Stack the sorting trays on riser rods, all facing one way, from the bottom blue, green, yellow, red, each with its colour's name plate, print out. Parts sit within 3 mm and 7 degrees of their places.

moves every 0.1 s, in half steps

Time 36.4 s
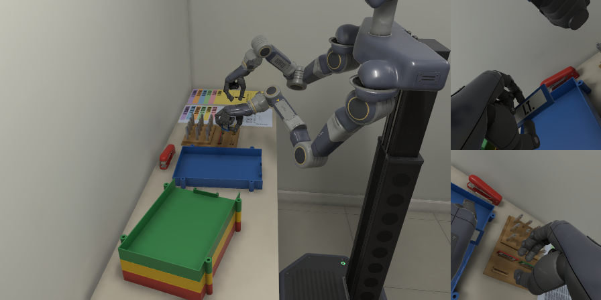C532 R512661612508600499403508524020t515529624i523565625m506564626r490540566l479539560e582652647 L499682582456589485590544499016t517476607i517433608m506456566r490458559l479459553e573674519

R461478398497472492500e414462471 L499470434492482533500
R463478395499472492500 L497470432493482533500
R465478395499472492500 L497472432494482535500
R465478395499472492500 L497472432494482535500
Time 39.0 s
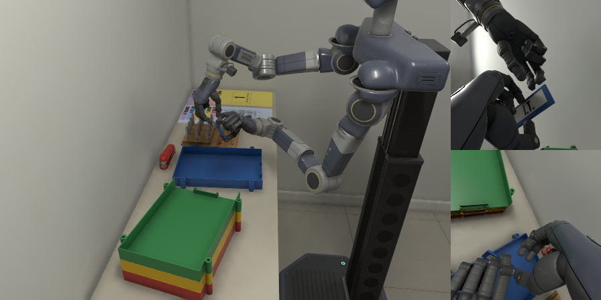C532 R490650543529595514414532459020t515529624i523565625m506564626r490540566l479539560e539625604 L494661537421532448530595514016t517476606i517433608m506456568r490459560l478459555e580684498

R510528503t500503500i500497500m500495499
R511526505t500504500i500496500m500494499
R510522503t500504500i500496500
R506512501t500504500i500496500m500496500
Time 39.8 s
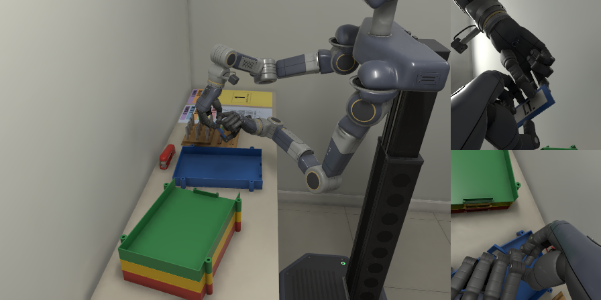C532 R492656544529595514415532458003t515537624i524556625m506554625r490540566l479539560e540630606 L494661536421532448530595514016t517476606i517433608m506456568r490459560l478459555e580684498

Rt500504500i500495500m500496500
Rt500503499i500499499m500499499
Rt500507497i499498498m500498498r500500498l500500498
Rt501512495i499496497m500496497r500500497 Li501502499
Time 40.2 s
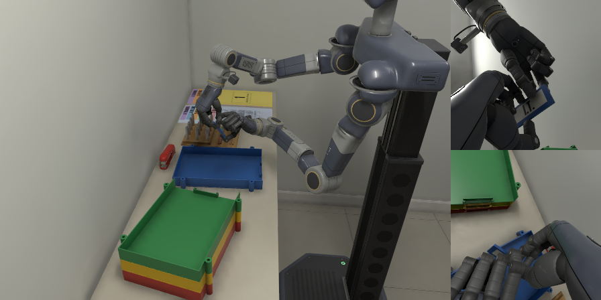C532 R492656544529595514415532458001t515538624i524554625m506553625r490540565l479539559e540630606 L494661537421532448530595514016t517476606i517433608m506456568r490459560l478459555e580684498

Rt501511496l501500497 Lt500499500i500501500
Rr500500497 L504500500t500501500i500499500
Rr500500497l501501498 Lt500503500i500498500
Rl501500498 Lt500504501i500497500
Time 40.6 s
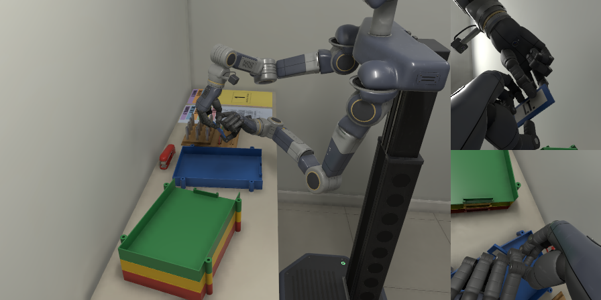C532 R492656544529595514415532458000t515539624i524554625m506553625r490540562l479540556e540630606 L494661537421532448530595514018t517477607i517431608m506456568r490459560l478459555e580684498

Rr500500497l500500498 Lt499505500i499496500
L502498500t498508502i498490501m500500503r500500502l500500502
Rr500501497l500500498 Lt499506501i499492501m500501505l501501503
Li499495501r500500502
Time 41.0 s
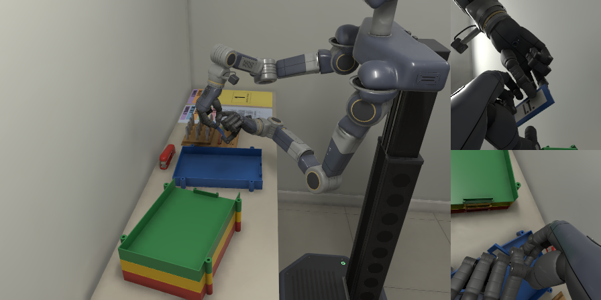C532 R492656544529595514415532458000t515539624i524554625m506553625r491540559l479540554e540630606 L494661537421532448530595514031t516485608i516422609m506456571r490459562l478460557e580684498

Rm499495498l500501498 Lm500500503r500500502l501501503
Rr499501499 Lr500500502l500500502
Lm500500501r500500502
L504498500m500500501l500500501
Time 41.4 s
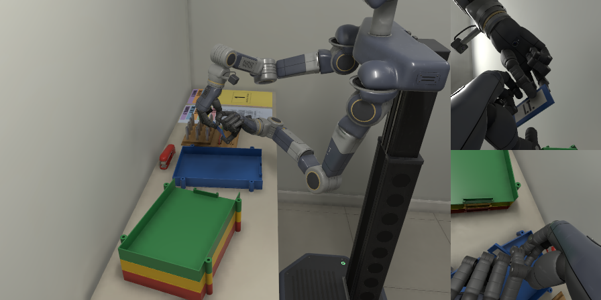C532 R492656544529595514415532458000t515539624i524554625m506553625r490541557l478541552e540630606 L494661537421532448530595514032t516486608i515421609m506457574r490459565l479461559e580684498

Rr500501499l500501499 Lr500501501
L506498501r500501501
L517494510
L532486519
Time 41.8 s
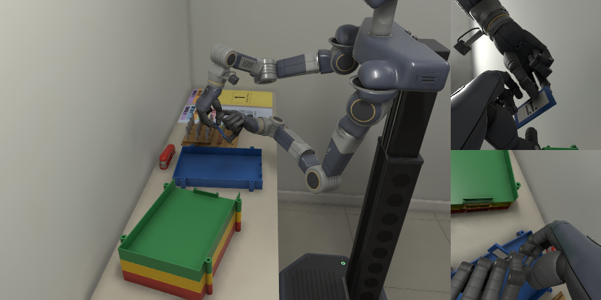C532 R492656544529595514415532458000t515539624i524554625m506553625r490542556l478542551e540630606 L496660538421532448530595514032t516486608i515421609m506456574r490460566l479461560e581684498

L542478516
L543476503
L523482469
L495486434
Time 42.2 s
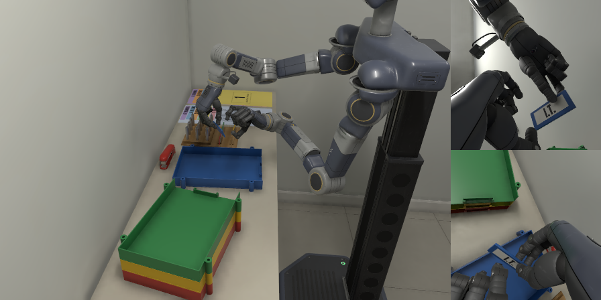C532 R492656544529595514415532458000t515539624i524554625m506553625r490542556l478542551e540630606 L502656535421532448530594514032t516486608i515421609m506456574r490460566l479461560e583684497

L479490416
L475494416
L481496436
L487496457
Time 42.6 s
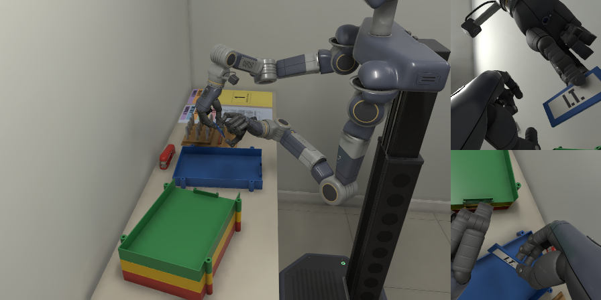C532 R492656544529595514415532458000t515539624i524554625m506553625r490542556l478542551e540630606 L497655520421533449530594514032t516486608i515421609m506456574r490460566l479461560e591687489

L496496480
L499498494
L502500500
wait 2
Rm500494497r500501500
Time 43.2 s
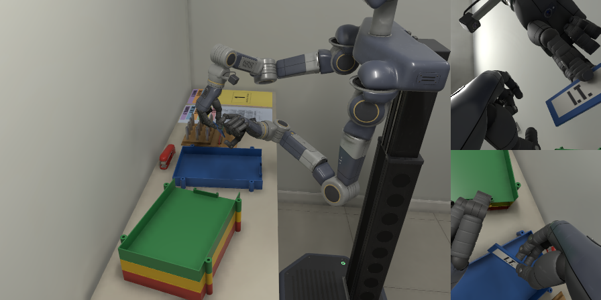C532 R492656544529595514415532458000t515539624i524554625m506553625r490542556l478542551e540630606 L497655518421532448530595514032t516486608i515421609m506456574r490460566l479461560e592687488

L502498502
hold
hold
hold
R521516510501506506500 L505500473504500496500t501492498i501508498
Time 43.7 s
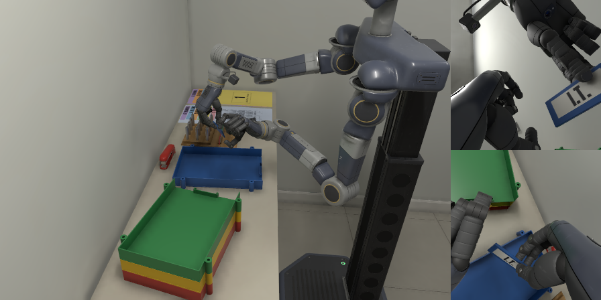C532 R492656544529595514415532458000t515539624i524554625m506553625r490543556l478542551e540630606 L497655518421532448530595514032t516486608i515421609m506456574r490460566l479461560e592687488

R543536522501512510500 L506502445507500489500t500495500i500501500
R564552533501518514500 L507504419510500485500t500497499i500502499m500500498r500500499l500500498
R575562538502522518500e549564561 L507504401512500481500t500497499i500503499m501500500r500500501l501500500
R581568540502524520500 L511506392514500478500i501508499m500500501r500500501
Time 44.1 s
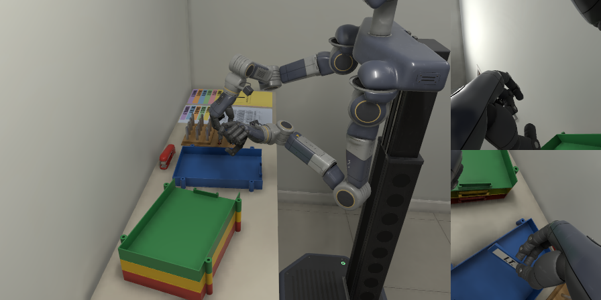C532 R503667550521597512407523470000t515539624i524554625m506553625r490543556l478542551e548642617 L498656502425545451540589520024t516480607i516425608m506456573r490460565l479461559e602687484

R581568540504524518500 L512506390514502478500i501505500m500500501l500500501
R581568540506522517500 L514506392514502480500t501498500i501504500
R581568540506522517500 L516506392514500480500i500501500
R581570542506524517500e576552534 L521506393514500478500t501497500i500501500
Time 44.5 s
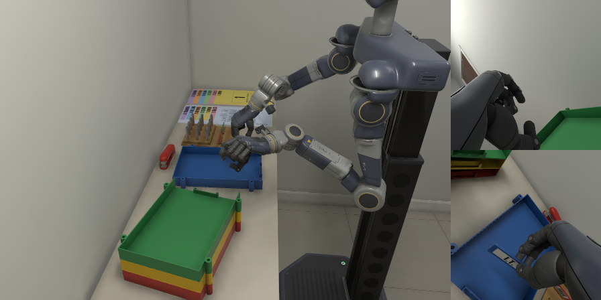C532 R520683559509599512401510488000t516539624i524554625m506553625r490543556l478542551e564657626 L501659478433561458554579529018t517477606i517431608m506456574r490460566l479461560e615686482

R579570540508524517500e574542532 L523506393514500478500t500500499i500502499r500500499l500500499
R575570538510522517500e571536525 L527508395514500478500t500499500i500501500r499500500
R566570533510520515500e561526522 L529510396514500478500i500502500r500500499
R542562520505512510500e540512518 L529508398514502478500t500497499i501503499m500500497r500500497l501500498
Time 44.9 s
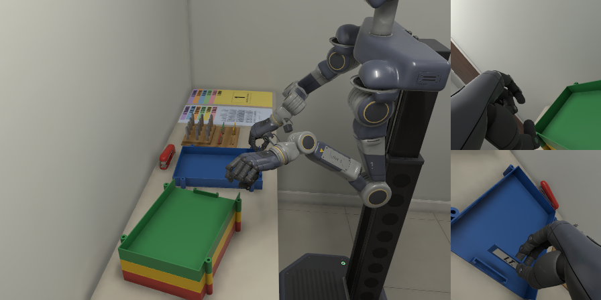C532 R534696567499599516400499503000t516539624i524554625m506553625r490543556l478542551e579665633 L506661458443574464565567536016t517476606i517432607m506456574r490460566l478461559e616685487

R519550506e519502512 L531506398514502478500t500499500i500499500m500500501r500500501l501500501
R506530501 L535508400514502478500m500500501r500500501
L538510401514502478500l500500501
R502500500 L542508401514502478500
